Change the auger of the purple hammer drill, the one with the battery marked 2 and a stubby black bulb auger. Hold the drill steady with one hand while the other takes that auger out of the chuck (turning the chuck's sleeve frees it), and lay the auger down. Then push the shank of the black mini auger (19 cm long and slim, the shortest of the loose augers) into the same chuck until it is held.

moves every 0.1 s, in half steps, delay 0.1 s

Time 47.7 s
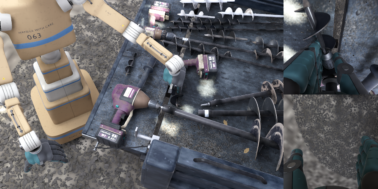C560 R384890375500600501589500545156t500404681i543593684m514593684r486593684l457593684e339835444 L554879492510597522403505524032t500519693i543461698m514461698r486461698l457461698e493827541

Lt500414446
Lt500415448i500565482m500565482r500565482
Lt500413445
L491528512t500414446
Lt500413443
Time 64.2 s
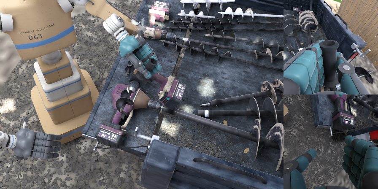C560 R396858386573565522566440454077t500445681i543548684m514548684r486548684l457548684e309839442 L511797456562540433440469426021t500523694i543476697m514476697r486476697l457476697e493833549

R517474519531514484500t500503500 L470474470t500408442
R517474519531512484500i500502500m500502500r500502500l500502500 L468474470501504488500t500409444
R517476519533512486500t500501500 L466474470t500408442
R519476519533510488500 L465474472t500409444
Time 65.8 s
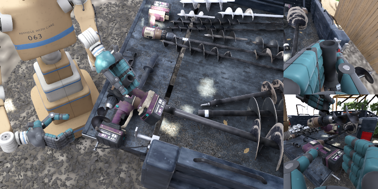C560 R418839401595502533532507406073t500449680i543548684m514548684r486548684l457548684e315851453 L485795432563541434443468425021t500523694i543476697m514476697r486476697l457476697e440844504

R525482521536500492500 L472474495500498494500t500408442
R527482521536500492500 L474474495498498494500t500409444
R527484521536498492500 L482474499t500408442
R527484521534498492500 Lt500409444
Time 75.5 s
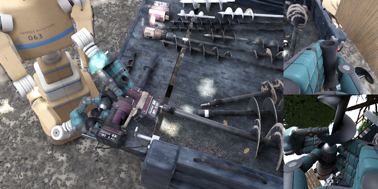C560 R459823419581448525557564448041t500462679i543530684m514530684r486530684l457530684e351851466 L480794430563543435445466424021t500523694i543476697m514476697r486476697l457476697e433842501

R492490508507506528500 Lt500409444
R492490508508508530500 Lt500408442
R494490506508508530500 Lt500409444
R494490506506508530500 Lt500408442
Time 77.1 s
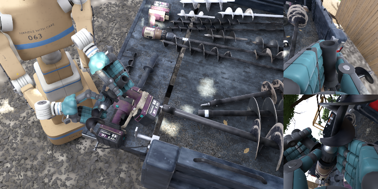C560 R458821420600499510505590457041t500462679i543530684m514530684r486530684l457530684e345858473 L480794430563542435445466424021t500523694i543476697m514476697r486476697l457476697e433843501

R498490504503506522500 Lt500409444
R498492504503506520500 Lt500408442
R496494504501504512500 Lt500409444
Lt500408442
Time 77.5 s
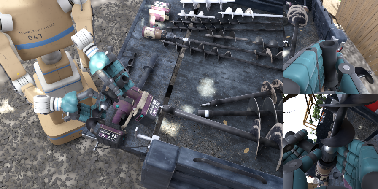C560 R458820420599513506490592461041t500462679i543530684m514530684r486530684l457530684e347856471 L480794430564542435445466424021t500523694i543476697m514476697r486476697l457476697e433843501

Lt500409444
Lt500408442
Rt500513497i500493498m500493498r500493498l500493498 Lt500409444
Rt500504500i500498500m500498500r500498500l500498500 Lt500408442
Rt500499500i500501500m500501500r500501500l500501500 Lt500409444
Rt500499500i500502500m500502500r500502500l500502500 Lt500408442
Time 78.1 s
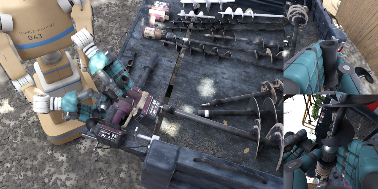C560 R458820420599513506490592461043t500461680i543530684m514530684r486530684l457530684e347856471 L480794430564542436445466424021t500523694i543476697m514476697r486476697l457476697e433843501

Rt500498500i500502500m500502500r500502500l500502500 Lt500409444
Rt500498500i500502500m500503500r500502500l500502500 Lt500408442
Rt500494500i500508500m500509500r500508500l500508500 Lt500409444
Rt500491500i500510499m500510499r500510499l500510499 Lt500408442
Lt500409444
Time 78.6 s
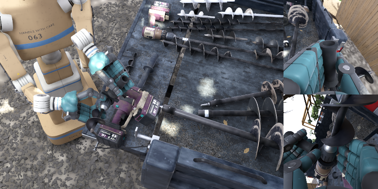C560 R458820420599513506490591461053t500457680i543536684m514536684r486536684l457536684e347856471 L480794430564542436445466423021t500523694i543476697m514476697r486476697l457476697e433842501

Rt500497501m500504500 Lt500408442
Rt500501500i500501500m500501500r500501500l500501500 Lt500409444
Rt500503500 Lt501408442
R498496502498498496500 Lt501409444
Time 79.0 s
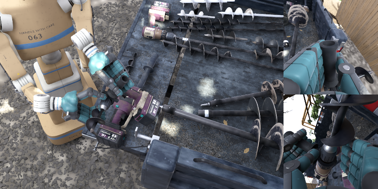C560 R458820420599514506490591460063t500453680i543542683m514542683r486542683l457542683e347856471 L480794430564542436445466423021t500523694i543476697m514476697r486476697l457476697e433842501

R496496504495496486500 Lt501408442
R494498504493494476500 Lt501409444
R492500502492494470500 Lt501408442
R492500500492492468500 Lt501409444
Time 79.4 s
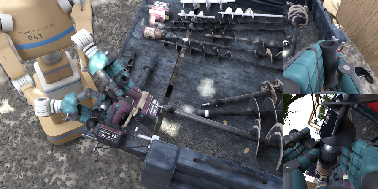C560 R458820420600501509503590457061t500455680i543542683m514542683r486542683l457542683e346857472 L480794430564542436445466423021t500523694i543476697m514476697r486476697l457476697e433842501

R492502500492492468500 Lt501408442
R494502500492494468500 Lt501409444
R498502502492494470500 Lt501408442
R500502502492492470500 Lt501409444
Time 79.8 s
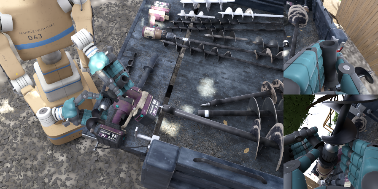C560 R457822419596476515529583452061t500455680i543542683m514542683r486542683l457542683e344859473 L480794430564542436445466423021t500523694i543476697m514476697r486476697l457476697e433842501

R500500502492492470500 Lt501408442
R500500502492494470500 Lt501409444
R502498502492494468500 Lt501408442
R502496502492494468500 Lt501409444
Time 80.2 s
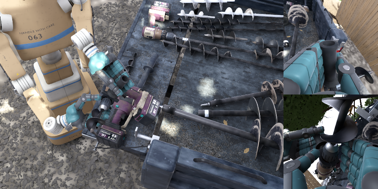C560 R458822419588458521547572449061t500455680i543542683m514542683r486542683l457542683e346856471 L480794430564542436445466423021t500523694i543476697m514476697r486476697l457476697e433842501

R502496502490494469500 Lt501408442
R502494504491494474500 Lt501409444
R498492504495496484500 Lt501408442
Lt501409444
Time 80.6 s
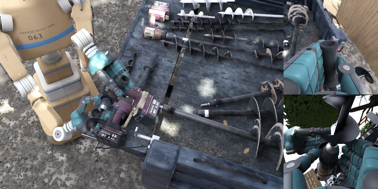C560 R460822419575441528564556448061t500455680i543542683m514542683r486542683l457542683e354846463 L481794430564543436445466423021t500523694i543476697m514476697r486476697l457476697e432842501

Lt501408442
Lt501409444
Lt501408442
Lt501409444
Ri500499500m500499500r500499500l500499500 Lt501408442
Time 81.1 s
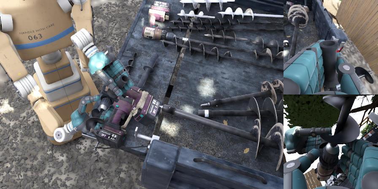C560 R459822419576441528564556447061t500455680i543542683m514542683r486542683l457542683e354846463 L480794430564542436445466423021t500523694i543476697m514476697r486476697l457476697e433842501

Rt500505500i500495500m500495500r500495500l500495500 Lt501409444
Lt501408442
Ri500495500m500495500r500495500l500495500 Lt501409444
Rt500505500i500495500m500495500r500495500l500495500 Lt501408442
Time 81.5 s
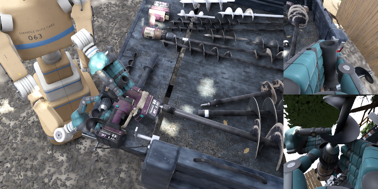C560 R460822419576441528564556447053t500458680i543537683m514537683r486537683l457537683e354846463 L480794430564542436445466423021t500523694i543476697m514476697r486476697l457476697e432842501

Rt500505500i500495500m500501500r500495500l500495500 Lt501409444
Ri500495500m500502500r500495500l500495500 Lt501408442
Rt500505500i500495500r500495500l500495500 Lt501409444
Rt500505500m500503500 Lt501408442
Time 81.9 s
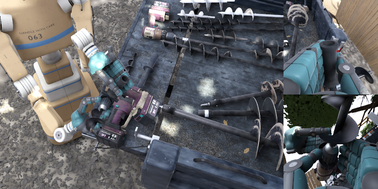C560 R460822419576441528564556447045t500463680i543534684m514534684r486534684l457534684e354846463 L480794430563543436445466424021t500523694i543476697m514476697r486476697l457476697e433842501

Rt500500501i500495500r500495500l500495500 Lt501409444
Rt500499500i500495500r500495500l500495500 Lt501408442
Lt501409444i499559476m499559476
Ri500494500r500494500l500494500 Lt501408442i499559476m499559476
Lt501409444i499559476m499559476
R494492508 Lt501408442i499559476m499559476l501559476
Ri500494500r500494500l500494500 Lt501409444i499559476m499559476l501559476
Lt501408442i499559476m499559476r501559476l501559476
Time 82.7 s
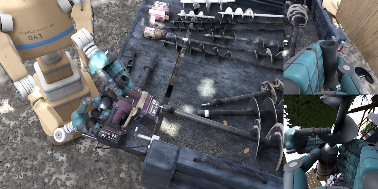C560 R460823419576441528564557447045t500462681i543532684m514533684r486532684l457532684e354846463 L480794430563543435445466424021t500523694i543476697m514476697r486476697l457476697e433842501

Ri500493499r500493499l500493499 Lt501409444i499559476m499559476r501559476l501559476
Lt501408442i499559476m499559476
Lt501409444
Lt501408442
Lt501409444l501559477
Lt501408442i499559477r501559477l501559477
Lt501409444i499559477m499559477r501559477l501559477
Rt500506499i500497499m500497499r500497499l500497499 Lt501408442i499559477m499559477r501559477l501559477
Rt500513496i500494498m500494498r500494498l500494498 Lt501409444i499559477r501559477l501559477
Rt500520494i500491497m500490497r500491497l500491497 Lt501408442i499559476m499559476r501559476
Ri500491498r500491498l500491498 Lt501409444i499559476m499559476r501559476l501559476
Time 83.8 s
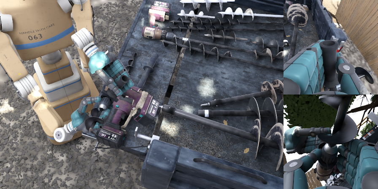C560 R460822419576441528564557448041t500463680i543531683m514531683r486531683l457531683e354846463 L480794430563543435445466424021t500523694i543476697m514476697r486476697l457476697e434842501

Ri500491498r500491498l500491498 Lt501408442i499559476m499559476r501559476l501559476
Rm500491498 Lt501409444i499559476m499559476r501559476l501559476
Lt501408442i499559476m499559476r501559476l501559476
Lt501409444i499559476m499559476r501559476l501559476
Lt501408442i499559476m499559476r501559476
Lt501409444i499559476m499559476
Lt501408442m499559476
R494494506500502504500 Lt501408444m499559476
R494492506503504512500 Lt501408442m499559476
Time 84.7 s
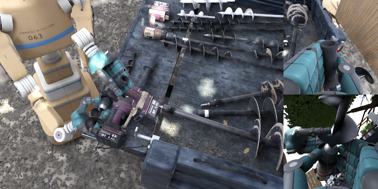C560 R460822419577442528563558448041t500464679i543531684m514531684r486531684l457531684e354847463 L480794430563543435445466424021t500523694i543476697m514476697r486476697l457476697e434842501

R492492508505504522500 Lt501409444m499559476
R491492510507506528500 Lt501408442m499559476l501558477
R492490508508508532500 Lt501408444m499559476l501558477
R492490508510510535500 Lt501408442i499558477m499559476r501558477l501558477
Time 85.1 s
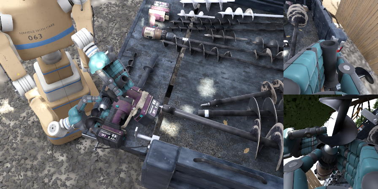C560 R459822419588457522548572449041t500464679i543531684m514531684r486531684l457531684e347855470 L480794430563543435445467424021t500523694i543476697m514476697r486476697l457476697e434842501

R492490506508510534500 Lt501409444i499558477m499559476r501558477l501558477
R494490506508508534500 Lt501408442i499558477m499559476r501558477l501558477
R494490506508508534500 Lt501408444i499558477m499559476r501558477l501558477
R494490506508508534500 Lt501408442i499558477m499559476r501558477l501558477
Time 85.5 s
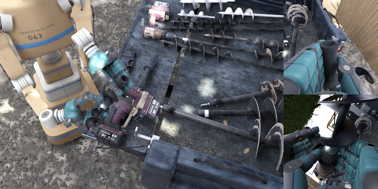C560 R459821420597481514524585453041t500464679i543531684m514531684r486531684l457531684e344859473 L480794430563543435445467424021t500523694i543476697m514476697r486476697l457476697e433842501

R494490504507508524500 Lt501409444i499559477m499559476r501559477l501558477
Lt501408442i499559477m499559476r501559477l501558477
Lt501408444i499558477m499559476r501558477l501558477
Rm500489498 Lt501408442i499559476m499559476r501559476l501558477
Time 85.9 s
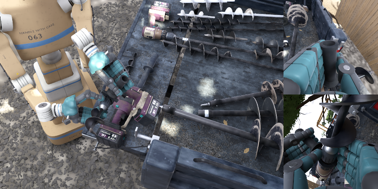C560 R458821420599491511513589456041t500464679i543531684m514531684r486531684l457531684e345859473 L480794430563543435445466424021t500523694i543476697m514476697r486476697l457476697e433842501

R496496504498500500500 Lt501409444i499559476m499559476r501559476l501559476
R496494506499502510500 Lt501408442i499559476m499559476r501559476l501559476
R496492506503504522500 Lt501408444i499559476m499559476r501559476l501558476
R496490506507506528500 Lt501408442i499559476m499559476r501559476l501558476
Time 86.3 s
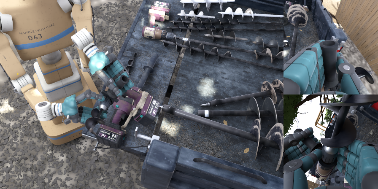C560 R458820420600498510506590457041t500464679i543531684m514531684r486531684l457531684e345858472 L480794430563543435445467424021t500523694i543476697m514476697r486476697l457476697e433843501

R496490504506508530500 Lt501409444i499559476m499559476r501559476l501559476
R496492504505506522500 Lt501408442i499559476m499559476r501559476l501558476
Lt501408444i499559476m499559476r501559476l501558477
Lt501408442i499559476m499559476r501559476l501558477
